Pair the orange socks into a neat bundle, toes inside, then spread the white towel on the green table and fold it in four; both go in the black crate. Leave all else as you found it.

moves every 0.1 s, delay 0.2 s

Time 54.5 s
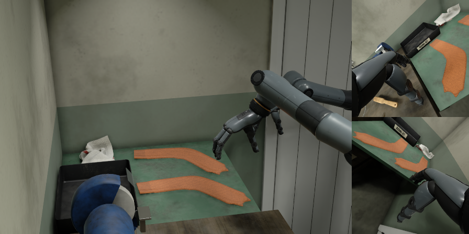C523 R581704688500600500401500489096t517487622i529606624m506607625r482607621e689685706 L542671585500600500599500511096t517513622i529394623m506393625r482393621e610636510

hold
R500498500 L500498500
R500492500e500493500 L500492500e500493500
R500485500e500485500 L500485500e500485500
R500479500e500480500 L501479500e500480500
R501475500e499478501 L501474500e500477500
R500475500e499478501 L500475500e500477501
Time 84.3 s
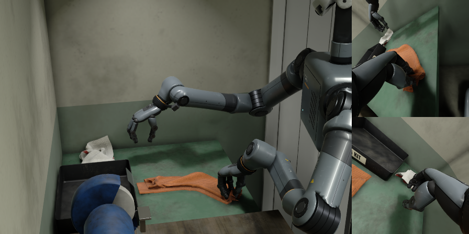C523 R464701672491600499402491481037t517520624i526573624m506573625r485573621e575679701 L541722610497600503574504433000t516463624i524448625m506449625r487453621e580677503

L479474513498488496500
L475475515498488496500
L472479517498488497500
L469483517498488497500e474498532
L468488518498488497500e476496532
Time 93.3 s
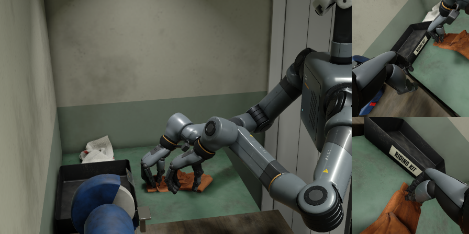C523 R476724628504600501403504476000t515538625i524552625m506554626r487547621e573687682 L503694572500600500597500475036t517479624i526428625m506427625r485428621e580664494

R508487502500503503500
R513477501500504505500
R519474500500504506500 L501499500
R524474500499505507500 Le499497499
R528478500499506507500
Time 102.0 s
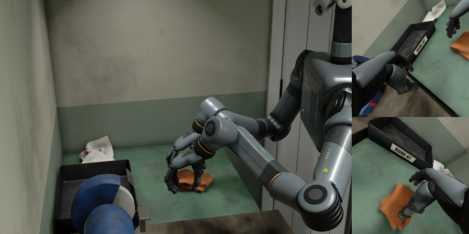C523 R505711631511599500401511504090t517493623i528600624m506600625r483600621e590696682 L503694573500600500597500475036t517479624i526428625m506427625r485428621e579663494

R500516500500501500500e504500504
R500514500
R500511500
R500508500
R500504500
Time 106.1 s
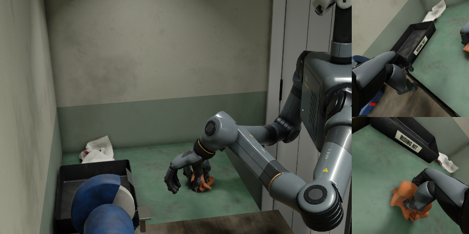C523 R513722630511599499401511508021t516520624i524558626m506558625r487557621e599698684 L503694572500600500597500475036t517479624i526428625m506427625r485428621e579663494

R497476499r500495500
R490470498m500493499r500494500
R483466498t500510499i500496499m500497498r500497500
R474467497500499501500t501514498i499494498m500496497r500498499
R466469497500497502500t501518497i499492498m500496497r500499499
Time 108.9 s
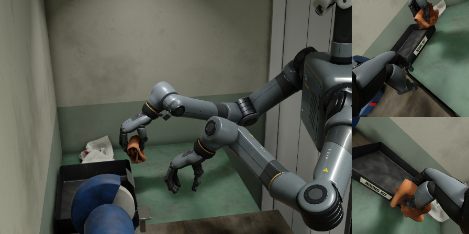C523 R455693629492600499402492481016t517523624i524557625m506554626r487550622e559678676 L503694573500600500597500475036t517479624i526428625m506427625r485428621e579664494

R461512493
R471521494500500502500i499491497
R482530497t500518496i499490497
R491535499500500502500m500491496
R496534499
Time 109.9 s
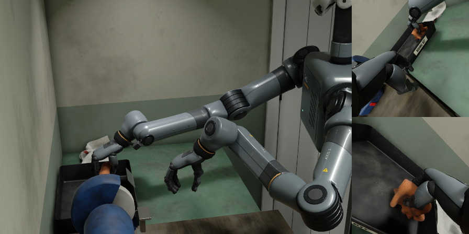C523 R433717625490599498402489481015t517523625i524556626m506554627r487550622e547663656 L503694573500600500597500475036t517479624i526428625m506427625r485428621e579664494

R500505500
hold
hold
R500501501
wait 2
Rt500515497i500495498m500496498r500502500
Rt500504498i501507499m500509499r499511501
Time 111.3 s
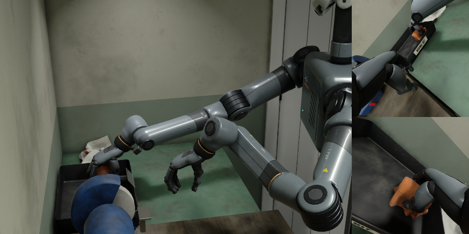C523 R433720625489599498402489481041t517517624i526576625m506574625r485574622e547663654 L503694573500600500597500475036t517479624i526428625m506427625r485428621e579664494

Ri500497500
Rt500501500
R500497500
R500493500
R500486500
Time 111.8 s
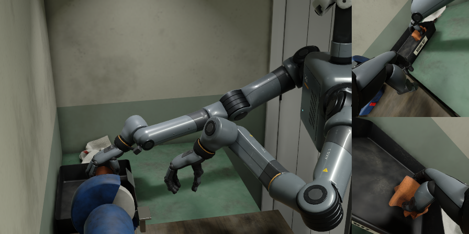C523 R433720625489599498402489481047t517515624i526578625m506578624r485579621e547663654 L503694573500600500597500475036t517479624i526428625m506427625r485428621e579663494

R501480500
R502473500
R503468501
R506465505500500501500
R510464509500500503500e506508524
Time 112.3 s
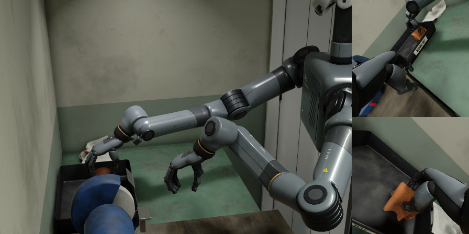C523 R433709625489599498402489481047t517515623i526578625m506578624r485579621e547664658 L503694573500600500597500475036t517479624i526428625m506427625r485428621e579663494

R513471520499501507500
R516483531498502512500
R518493539497502515500
R520497544497502517500
R519503545498502518500
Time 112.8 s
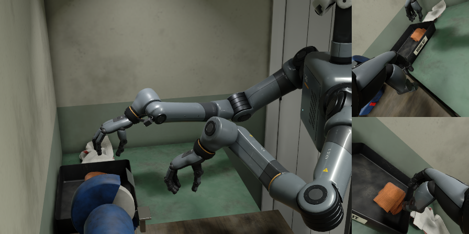C523 R439695635475597496405475483046t517515623i526578625m506578624r485579621e553672672 L503694572500600500597500475036t517479624i526428625m506427625r485428621e580663494

R516510542498502518500
R511520537498502517500
R505529531498502516500
R502530522498502513500
R500524513499501509500
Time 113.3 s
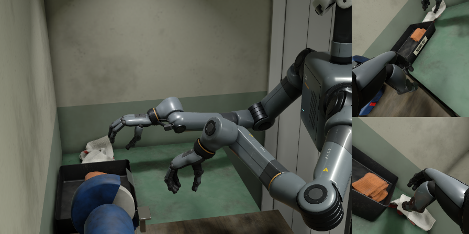C523 R445699658445583493417445488046t517515623i526578625m506578624r485579621e575687686 L503694573500600500597500475036t517479624i526428625m506427625r485428621e579663494

R500515507499501505500
hold
hold
hold
hold
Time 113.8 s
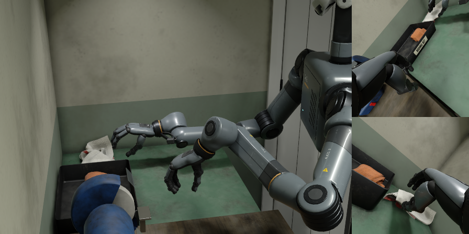C523 R445707663436576492424436491046t517515623i526578625m506578624r485579621e582693681 L503694573500600500597500475036t517479624i526428625m506427625r485428621e580663494

R497506499
R493513499
R489519499
R486522498
R486520498
R486514498
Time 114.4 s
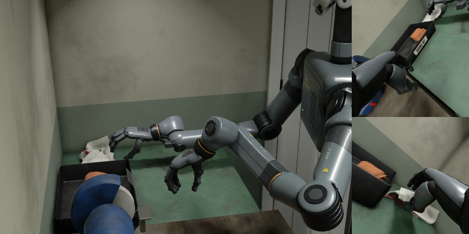C523 R442712662436577492424436491046t517515623i526578625m506578624r485579621e579693677 L503694573500600500597500475036t517479624i526428625m506427625r485428621e580663494

R488508499
R491504499
R496502499
hold
hold
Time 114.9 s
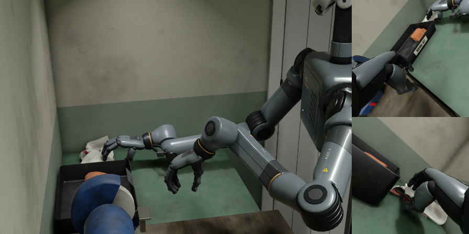C523 R435720661436577492424436491046t517515623i526578625m506578624r485579621e572690671 L503694573500600500597500475036t517479624i526428625m506427625r485428621e580663494

R500500501
hold
Rt500503500i500497500m500497500r500497500
Rt500505500i500495500m500495500r500495500
Rr500495500
Rt500504500i500495500m500495500r500495500
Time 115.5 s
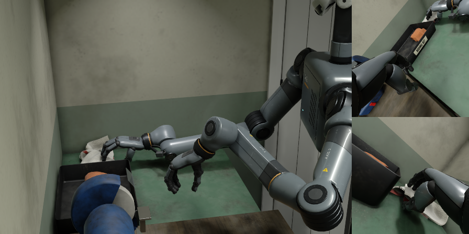C523 R435720661436577492424436491046t517516623i526577625m506578624r485578621e571689670 L503694573500600500597500475036t517479624i526428625m506427625r485428621e580663494

Rt500504500i500495500m500495500r500494500
Ri500495500m500495500r500494500
Rt500504500i500495500m500495500r501494500
Rt500504500i500495500m500495500r501494500
Rt500504500i500495500m500495500r501494500
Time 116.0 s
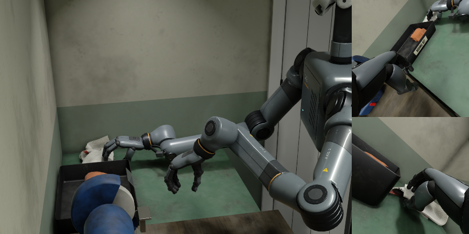C523 R435720661436577492424436491030t517522624i526569625m506569624r485569621e571689670 L503694573500600500597500475036t517479624i526428625m506427625r485428621e580663494

Rt500504500i500495500m500495500r501494500
Rt500504500i500495500m500495500r501494500
Rt500504500i500495500m500495500r501494500
Rt500505500i500495500m500495500r501494499
Rt500505500i500495500m500495500r501494499
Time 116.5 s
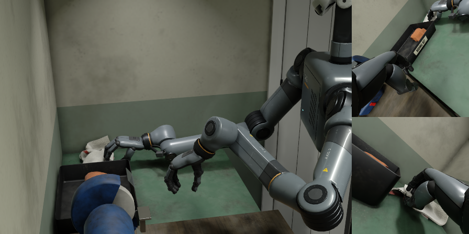C523 R435720661436577492424436491018t517528624i525562625m506562625r486560621e571689670 L503694573500600500597500475036t517479624i526428625m506427625r485428621e580663494

Rt500505500i500495500m500495500r501494500
Rt500505500i499495500m500495500
Rt500505500i499494500m500494500r500495500
Rt500505500i499494500m500494500r500495500
Rt500506500i499493499m500494500
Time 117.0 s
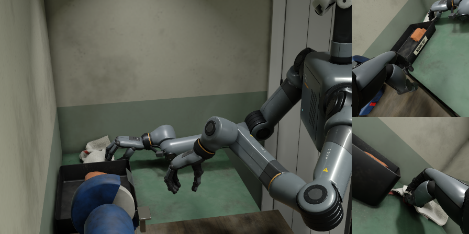C523 R435720661436577492424436491004t517534624i524555625m506555625r487552621e571689670 L503694573500600500597500475036t517479624i526428625m506427625r485428621e580663494

Rt500507499m500494499
Rt501511497i499493498m500495498
Rt503526490i499485494m500491495
Rt505538481i498477489m500488493
Rt506542478i498476487m500487492
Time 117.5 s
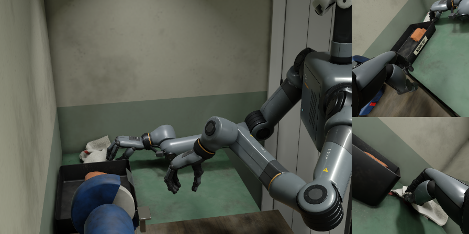C523 R435720661436577492424436491000t517535625i524551625m506551626r487548621e571689670 L503694573500600500597500475036t517479624i526428625m506427625r485428621e580663494

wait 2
Rt506539479
R501499500i498477488 Lt500501500i500498500m500499500r500498500
R501496500 L500500501501499501500
R502492500 L501500501502498501500
R503487500 L502500502503497501500t500501500
R504484500 L502500503504496501500
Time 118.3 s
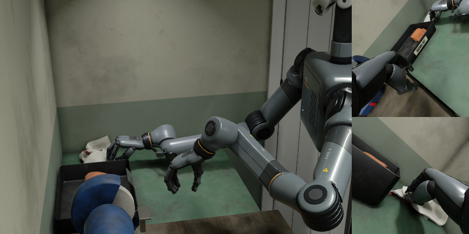C523 R435719661436577492424436491000t516538624i524549624m506551625r487548621e572690671 L503694573500600500597500476037t517480624i526426625m506426625r485426621e580664494

R506479501 L501501504505495501500
R509476500 L502501504506494502500
R511472500500501500500 L502501505507492503500
R513467499 L503502506508491503500
R516464500500502500500 L504502506509491503500
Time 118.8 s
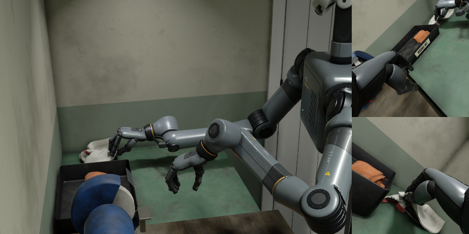C523 R438710662436577493424436491000t516538624i524549624m506551625r487548621e575690677 L503694575497600509599505484038t517480624i526426625m506426625r485426621e583667494

R519461501500502500500e511501516 L504502507510490503500
R521458500500503500500e510500516 L504502508511489503500
R523455499500503500500 L504503509512488503500
R524455497500504500500 L504503509512487504500
R524456496500505501500 L505503509511487504500
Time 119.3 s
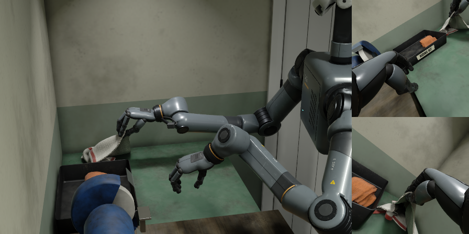C523 R446692662436576495424436494000t516538624i524549624m506551625r487548621e581691685 L505695578489597523599511502038t517480624i526426625m506426625r485426621e589675497

R525457494500506501500 L505503509511488504500
R524457492501506501500 L504503509512488504500e516516512
R523456489501507501500 L504503509512488504500
R522458486500508501500 L505503509512488504500
R521458483500509502500 L505503509512488503500
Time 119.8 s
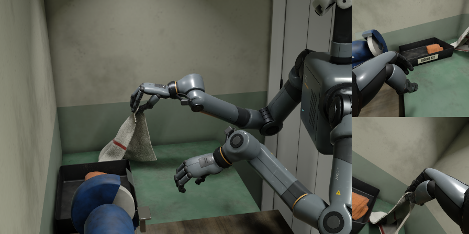C523 R461665660434575502425434501000t516538624i524549624m506551625r487548621e582692686 L506696584472587541594515531038t517480624i526426625m506426625r485426621e598685504

R519460480501510502500 L505504509512488503500
R517462476501511502500 L504503509511489504500
R515465472501511503500e473487478 L503503508510490503500
R513468471501511503500e473484479 L503503508509491503500
R511472471501511503500e471479486 L503503507508491503500
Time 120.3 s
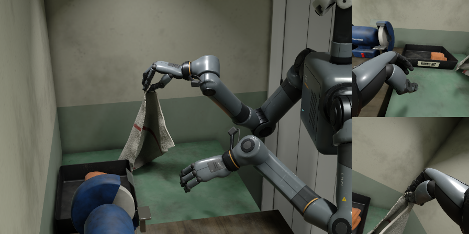C523 R472642650433573514429431514000t516538624i524549624m506551625r487548621e573689676 L508698589456574551583512554038t517480624i526426625m506426625r485426621e608694515

R510475473501510502500e472477490 L503501506507492502500
R508479476501509502500e475478488 L503502505506494501500
R507483477500508502500e479479489 L502501504505495501500
R506486479500507501500e482480492 L501501503504496501500
R505490483501505501500e487484491 L501501502503498501500
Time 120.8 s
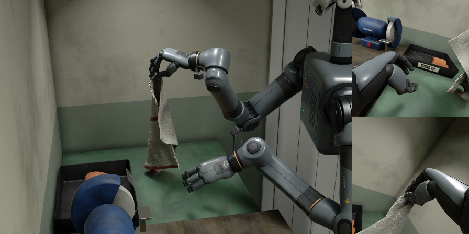C523 R479627636433569528437427526000t516538624i524549624m506552625r487548621e558679667 L509698593445564553573507568038t517480624i526426625m506426625r485426621e613698523

R504493486501504501500 L501501502502499501500
R503495489500503500500
R502497492500502500500
R501499496
hold
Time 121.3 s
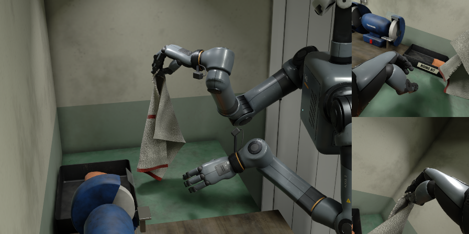C523 R482622627435567535441426532000t516538624i524549624m506552625r487548621e552671662 L509699594441561554570505571038t517480624i526426625m506426625r485426621e615699525

hold
hold
hold
hold
hold
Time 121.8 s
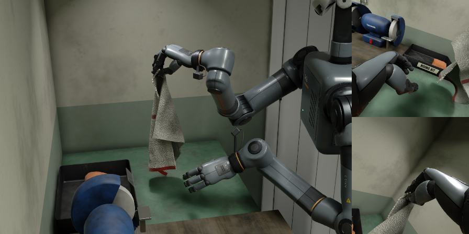C523 R482622626435567536441426532000t515539624i524549624m506552625r487548621e551670661 L509699594441561554570505571038t517480624i526426625m506426625r485426621e615699525

hold
hold
L500499500500499500500
hold
hold
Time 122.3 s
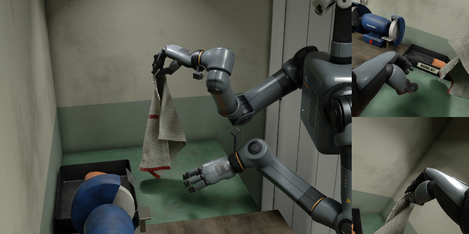C523 R482622626435567536441426532000t515539624i524549624m506552626r487548621e552670661 L509699594441561554570505571038t517480624i526426625m506426625r485426621e615699525

hold
hold
hold
hold
hold
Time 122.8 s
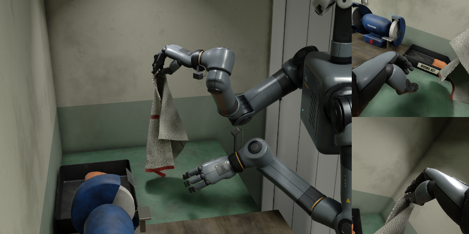C523 R482622626435567536441426532000t515539624i524549624m506552626r487548621e551670661 L509699594441561553569505572038t517480624i526426625m506426625r485426621e615699526

hold
hold
hold
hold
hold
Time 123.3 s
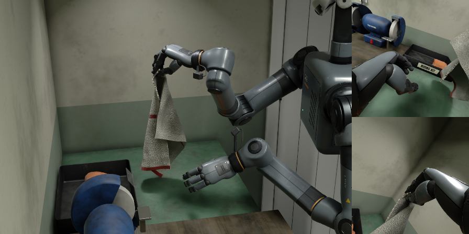C523 R482622626435567536441426532000t515539624i524549624m506552626r487548621e551670661 L509699594441561553569505572038t517480624i526426625m506426625r485426621e615699526

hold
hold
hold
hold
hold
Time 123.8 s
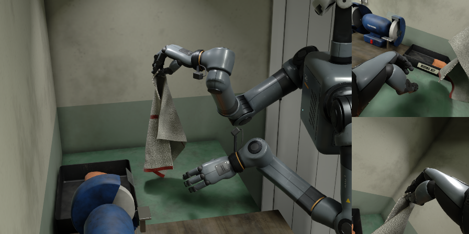C523 R482622626435567536441426532000t515539624i524549624m506552626r487548621e551670661 L509699594441561553569505572038t517480624i526426625m506426625r485426621e615699526

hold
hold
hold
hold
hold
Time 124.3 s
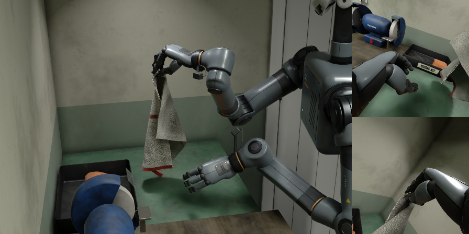C523 R482622626435567536441426532000t515539624i524549624m506552626r487548621e551670661 L509699594441561553569505572038t517480624i526426625m506426625r485426621e615699526

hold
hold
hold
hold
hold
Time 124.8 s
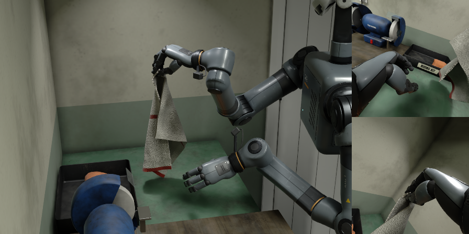C523 R482622626435567536441426532000t515539624i524549624m506552626r487548621e551670661 L509699594441561553569505572038t517480624i526426625m506426625r485426621e615699526

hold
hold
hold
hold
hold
